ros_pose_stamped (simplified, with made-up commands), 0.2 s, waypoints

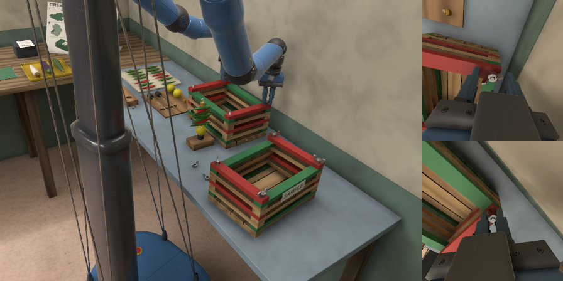R 594 -111 167, 0 0 -100, 64 -76 0, 16. L 663 150 168, 0 0 -100, 98 -20 0, 50. Base. Camera -612 -785 843, 66 52 -55, 65 -76 7
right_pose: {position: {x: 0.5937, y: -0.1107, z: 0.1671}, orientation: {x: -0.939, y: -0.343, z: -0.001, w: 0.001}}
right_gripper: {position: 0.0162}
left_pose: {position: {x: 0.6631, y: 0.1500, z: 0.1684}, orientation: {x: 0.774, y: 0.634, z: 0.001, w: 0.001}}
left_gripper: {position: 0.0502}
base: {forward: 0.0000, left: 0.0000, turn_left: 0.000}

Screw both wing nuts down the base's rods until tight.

right_pose: {position: {x: 0.5940, y: -0.1112, z: 0.1666}, orientation: {x: -0.999, y: 0.045, z: -0.001, w: 0.000}}
right_gripper: {position: 0.0000}
left_pose: {position: {x: 0.6630, y: 0.1503, z: 0.1674}, orientation: {x: 0.645, y: 0.764, z: 0.001, w: 0.001}}
left_gripper: {position: 0.0102}
base: {forward: 0.0000, left: 0.0001, turn_left: 0.000}
